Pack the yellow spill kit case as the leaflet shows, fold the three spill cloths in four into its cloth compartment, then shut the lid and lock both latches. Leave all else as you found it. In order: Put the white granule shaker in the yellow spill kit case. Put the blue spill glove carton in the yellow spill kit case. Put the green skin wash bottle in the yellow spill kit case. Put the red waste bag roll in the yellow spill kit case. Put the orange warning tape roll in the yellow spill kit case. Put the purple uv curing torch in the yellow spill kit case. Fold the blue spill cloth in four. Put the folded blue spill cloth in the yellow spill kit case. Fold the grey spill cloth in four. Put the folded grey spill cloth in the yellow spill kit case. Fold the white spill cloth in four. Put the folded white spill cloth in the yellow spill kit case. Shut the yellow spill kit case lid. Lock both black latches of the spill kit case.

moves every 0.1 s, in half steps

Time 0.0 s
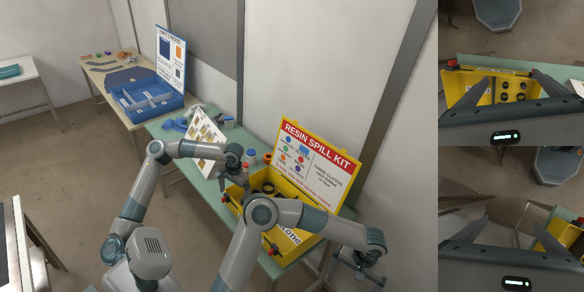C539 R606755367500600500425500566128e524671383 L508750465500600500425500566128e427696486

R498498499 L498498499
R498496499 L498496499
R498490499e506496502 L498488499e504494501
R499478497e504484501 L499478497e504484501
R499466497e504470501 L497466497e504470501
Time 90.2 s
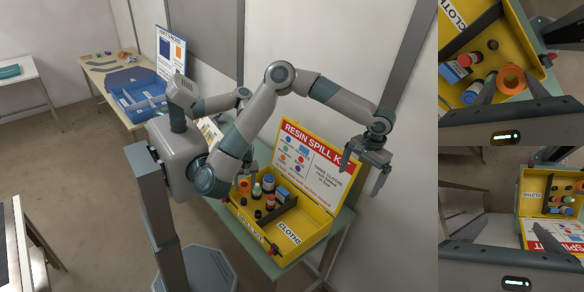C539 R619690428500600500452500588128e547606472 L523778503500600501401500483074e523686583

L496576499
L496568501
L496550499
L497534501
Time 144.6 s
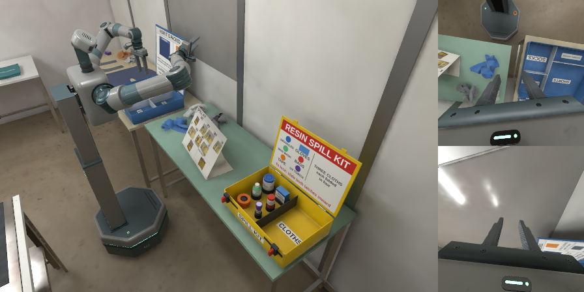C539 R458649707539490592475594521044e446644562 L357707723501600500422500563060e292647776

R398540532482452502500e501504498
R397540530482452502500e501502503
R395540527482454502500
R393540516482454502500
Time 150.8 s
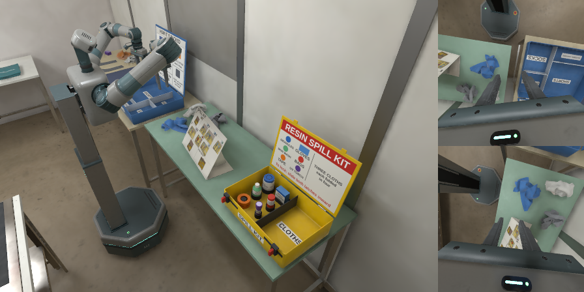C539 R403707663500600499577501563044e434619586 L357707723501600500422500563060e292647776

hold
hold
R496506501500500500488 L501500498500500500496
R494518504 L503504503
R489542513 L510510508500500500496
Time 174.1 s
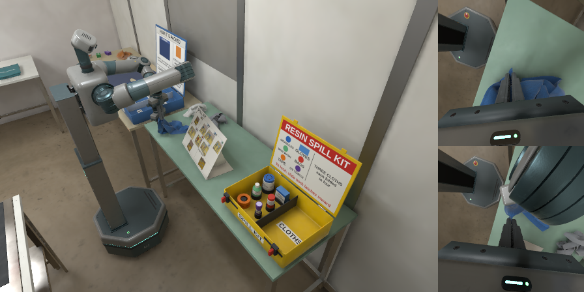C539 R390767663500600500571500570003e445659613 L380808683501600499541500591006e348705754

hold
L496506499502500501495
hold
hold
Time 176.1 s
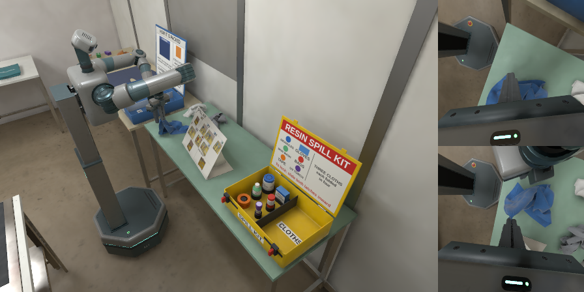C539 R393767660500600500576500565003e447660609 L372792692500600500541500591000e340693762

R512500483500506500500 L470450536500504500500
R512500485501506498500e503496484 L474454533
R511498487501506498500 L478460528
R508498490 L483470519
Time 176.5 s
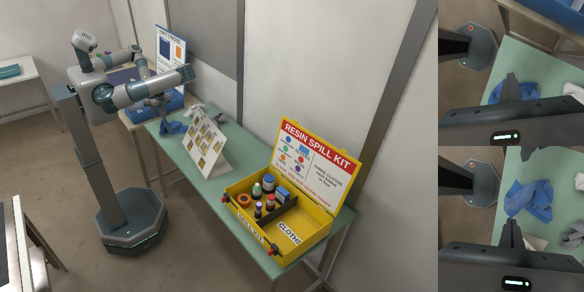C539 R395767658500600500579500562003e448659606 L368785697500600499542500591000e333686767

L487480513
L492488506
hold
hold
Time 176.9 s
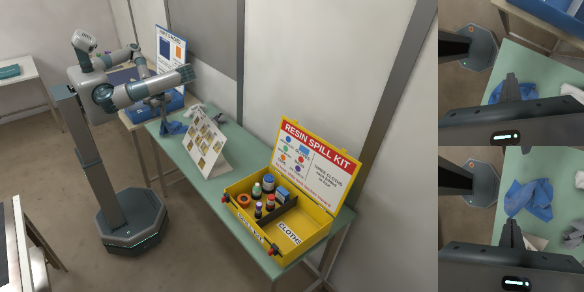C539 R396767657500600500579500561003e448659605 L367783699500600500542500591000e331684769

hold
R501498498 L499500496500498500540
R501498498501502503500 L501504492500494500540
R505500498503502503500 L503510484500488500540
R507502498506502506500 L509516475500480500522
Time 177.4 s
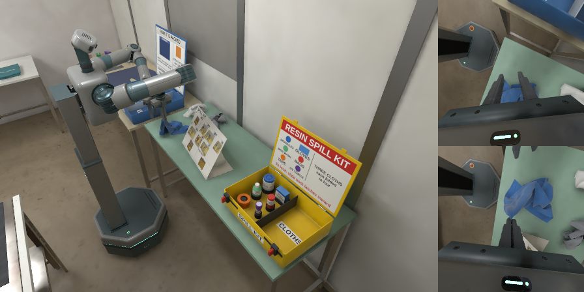C539 R396767657499600501579500561003e448659604 L367783698500600499540501592040e332685768

R510502497510500508500 L512520466500472500500e534526476
R512502496512500508500 L514524458502464501500
R513502494514500509500 L514528454502462501500
R515502494513500511500 L514530454500460500500
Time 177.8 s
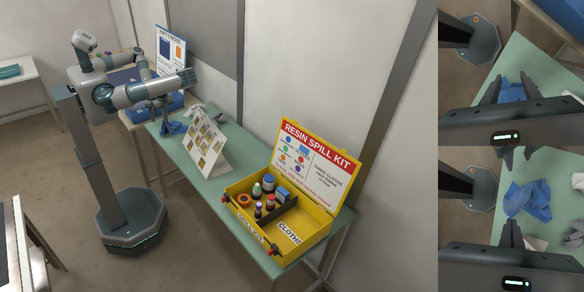C539 R398767657495600507579500561003e450661596 L370787692499600500523500597052e338690764

R515502494513500511500 L516530455500460500500
R514502496515500512500 L516532453500458500500
R516504497519500513500 L521536450500460500500
R517506495520500515500 L525542447501460498500
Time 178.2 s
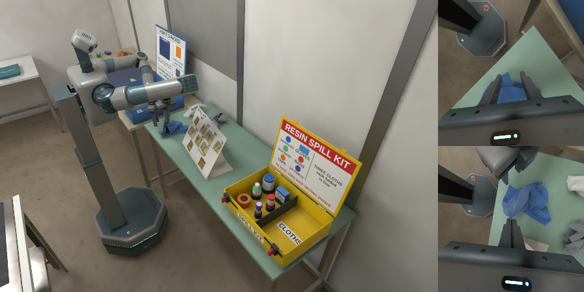C539 R401768657488598515579500561003e452665584 L373793684499600500500500600052e344698758

R517506495520500515500 L523542451501464498500
R515504494517502512500 L521538457501468498500
R510502497514502509500 L516526467500478500500
R504502499509500505500 L510518478498484499500
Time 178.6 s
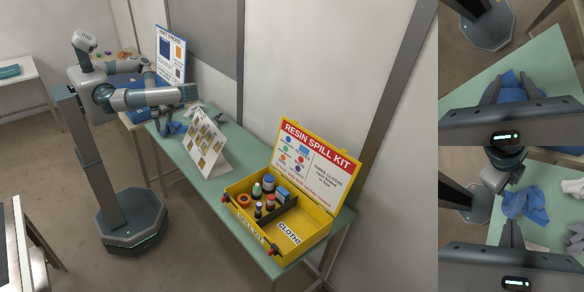C539 R404769656481595525580500560003e453670571 L377800677499600500481499598052e349706752

R500500500505500504500
hold
R496498501
hold
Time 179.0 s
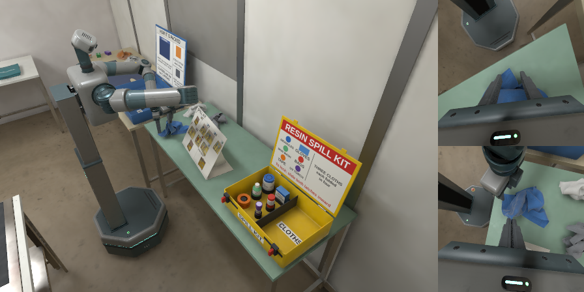C539 R404769656479594527580501560003e453671568 L378801675499600500477500597052e349708751

hold
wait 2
R495498502 L497500501
hold
hold
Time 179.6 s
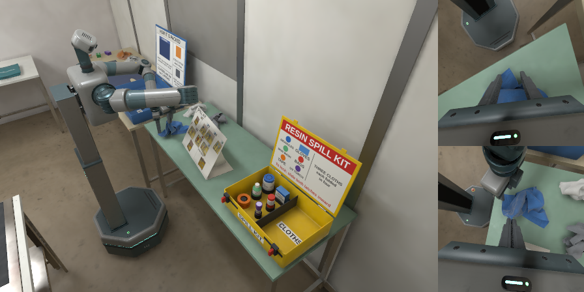C539 R404769656479594527580501560003e453671569 L378801676500600500477500597052e349708751

hold
hold
L496498501500506500490
L496498501500512500500
L496498501500524500500
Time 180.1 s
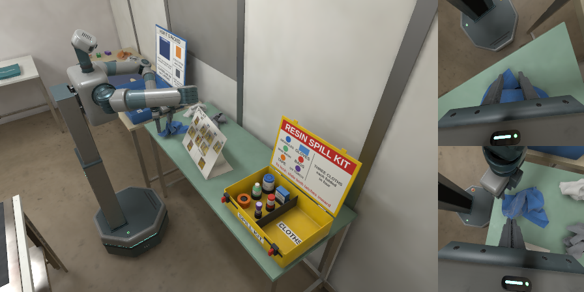C539 R404769656479594527580501560003e453671569 L377801676499600500481500598042e349708751

L498500499500534500500
L498500499501542498500
L498502499501546498500
L496500499500550500500
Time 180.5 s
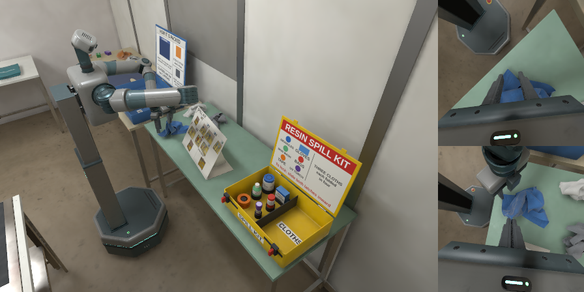C539 R404769656479594527580501560003e453671569 L377801676500600500504500600042e350705751

L496500499500550500500
L496500499500550500500
L496502499500550500500e516474491
L498500499500550500500
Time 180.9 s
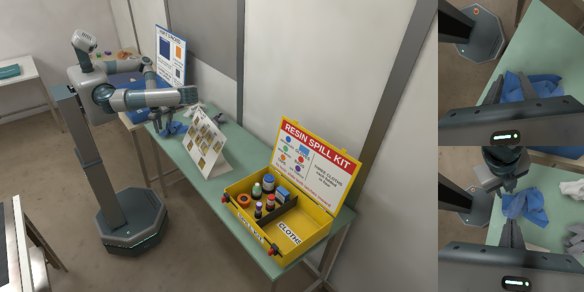C539 R404769656479594527580501560003e453671569 L377802675500600500533500594042e352702750

L498500499500550500500
L498502499500550500500
L499504497501550498500
L503508497501550498500
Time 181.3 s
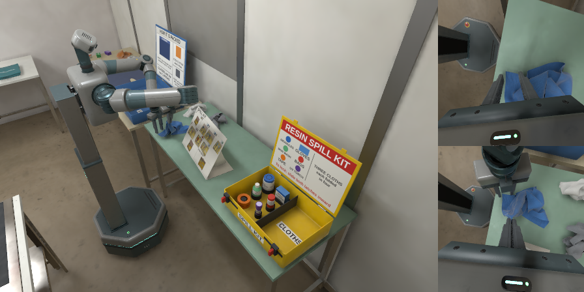C539 R404769656479594527580501560003e453671569 L377802675500600500558500581042e355698748

L506512494500548500500
L510516497500544500500
L511516498500536500500
L512516502500524500500
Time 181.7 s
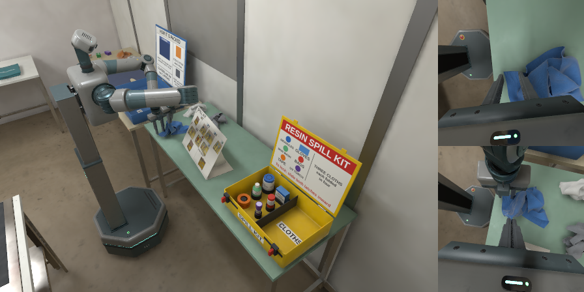C539 R404769656479594527580501560003e453671569 L380805674500600500576500565042e357697746

L511516506
L506516506
L503516503
L499512502
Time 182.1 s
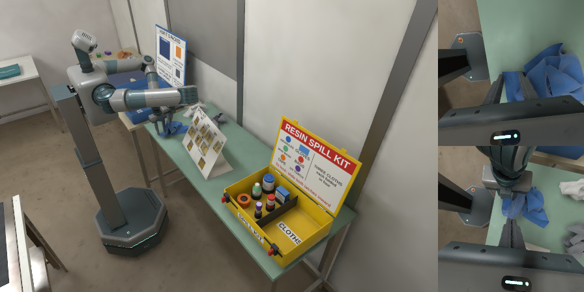C539 R404769656479594527580501560003e453671569 L381808675500600500578500562042e358698745

L498508499
L497504501
hold
hold
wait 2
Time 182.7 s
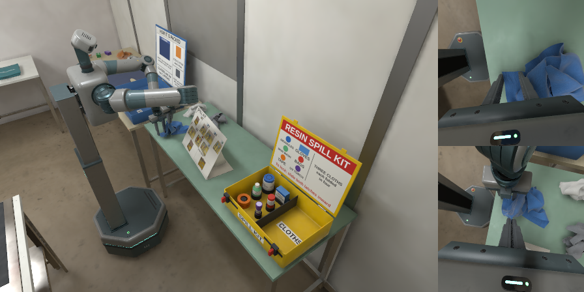C539 R404769656479594527580500560003e453671569 L381808675500600500578500562042e358699745

L497504501500500500492
hold
hold
hold
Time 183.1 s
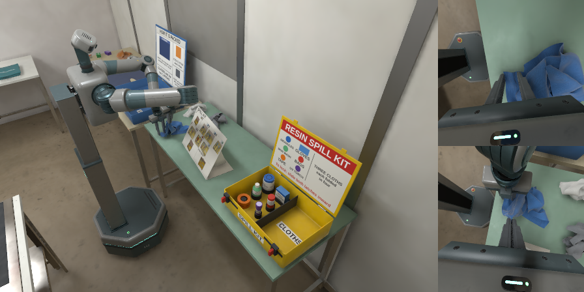C539 R404769656479594527580501560003e453671569 L381808675500600501578500562035e358699745

L496504499500500500494
hold
L496504501500500500494
hold
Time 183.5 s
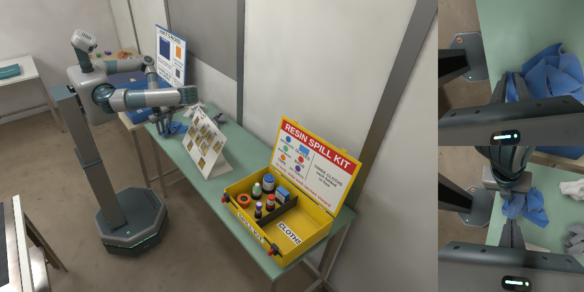C539 R404769656479594527580501560003e453671569 L381808675500600501579499562023e358699745

L496504501500498500494
hold
L496504501500500500493
hold
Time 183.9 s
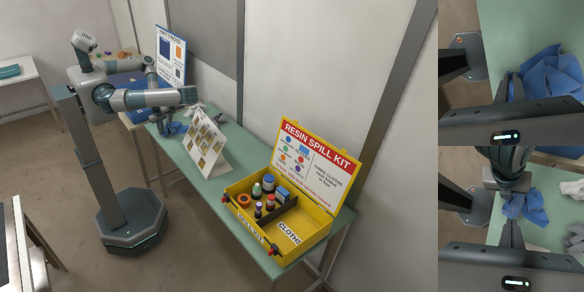C539 R404769656479594527580501560003e453671569 L381808675501600501578499562011e358699745

L496504501499500502496
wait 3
L496504501500500500500
hold
hold
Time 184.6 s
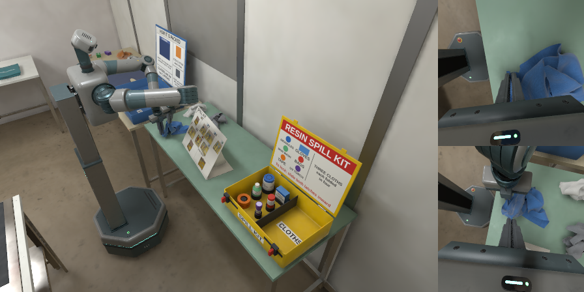C539 R404769656479594527580501560003e453671569 L381808675500600501578499562006e358699745

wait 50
L495500502
R496496501e500490506 L492494504
R495492502e500490506 L491484507
R495490502 L487472513500500500495
R494488504 L486460516
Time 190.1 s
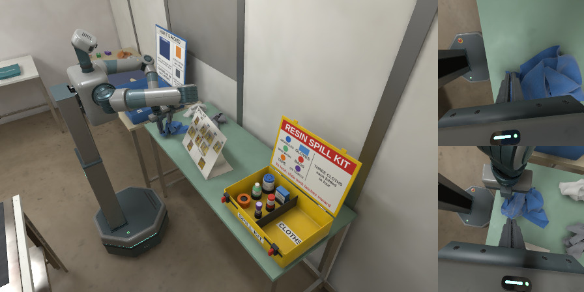C539 R404769656479594527580501560003e453670570 L380806676500600501578500562003e357697746

R494486504501498498500 L485452520
R494482506 L485446524498498499500
R494478506499498497500 L484442528
R493472508495500496500 L482434534499496502500
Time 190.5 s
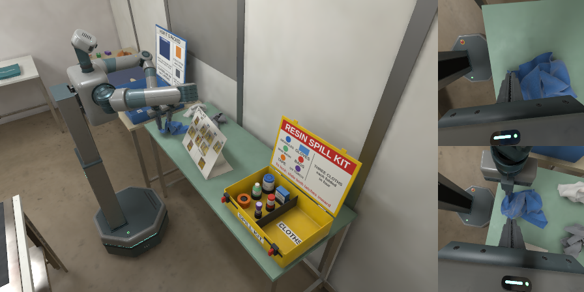C539 R403766657479594527579500561003e453668570 L378798680500600500578500563003e354691751

R493466508493500495500 L483428536499494502500
R493464508493500495500 L484424539500492500500
R493462508493500495500 L484424541500492500500
R494462511492500493500 L484424539500492500500
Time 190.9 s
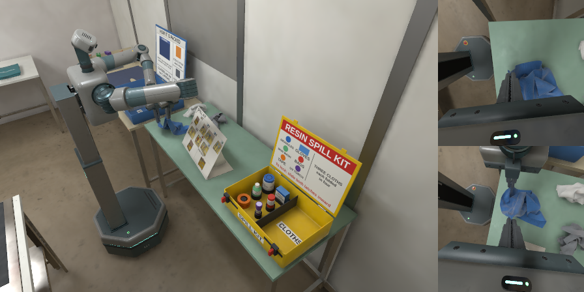C539 R403761658482595523579500561003e452664574 L376786686500600500576500566003e348681757

R494460511492500493500e491456537 L484422539500492500500
R494462511492500493500 L486422540500492500500
R495460509492500493500 L484424541500492500500e452434528
R493460508491500495500 L484424541499492502500e452436523
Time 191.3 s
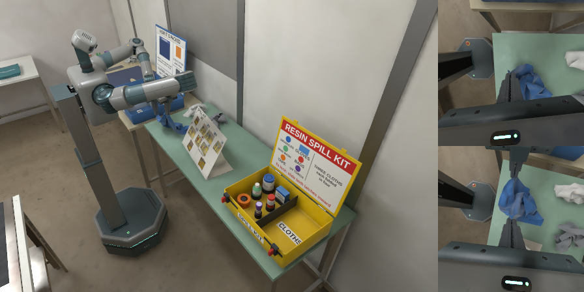C539 R402755660485597519579500561003e451656579 L374774693500600500573500569003e340671762

R495460507491500495500 L484422539501492503500e448438527
R495462507493500495500 L487422538502492501500e447444524
R496460505494500494500 L488420536502492501500e449446520
R496450505492502493500 L488416534500492500500e445444519
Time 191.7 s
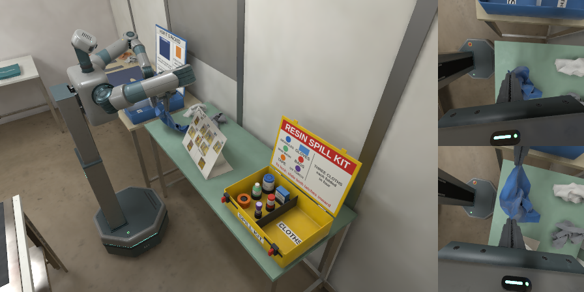C539 R402748661488598515579500561003e449650583 L372761699500600500569500572003e331661766

R498438506492502493500 L489410532e444442516
R501430504490504492500 L491404531500492500500e445442511
R501426504490504492500 L492402529500492500500e444442510
R501426503490504492500 L495402526500492500500e450446504
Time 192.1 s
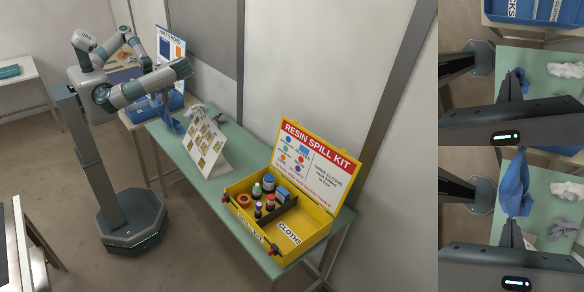C539 R402738662493599510580500560003e446641586 L371746705500600500566500575003e322651768

R503426503490502492500 L495400526500492500500e451450502
R504426501489502494500 L495400526500492500500e451452500
R504426501489504494500 L495402526e451454500
R504432501491504495500 L494410523501494503500
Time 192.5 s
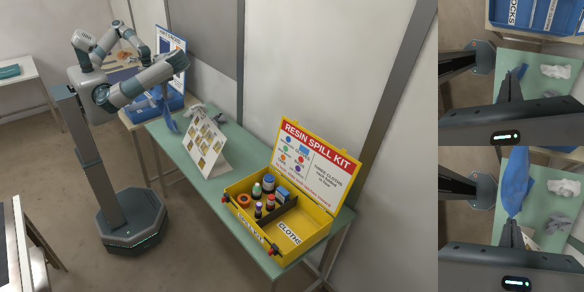C539 R403726663497600504581500558003e442633588 L370730709500600500563500578003e313642769

R502440501492504493500 L495420520502494501500
R500456500 L495440513
R501468498495502496500 L497460508500496500500
R501484498 L499478504
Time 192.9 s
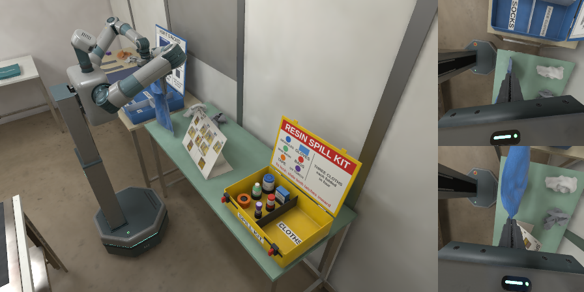C539 R403718663500600500582500557003e439627589 L369719712500600500561500579003e308637769

R501492498
hold
hold
hold
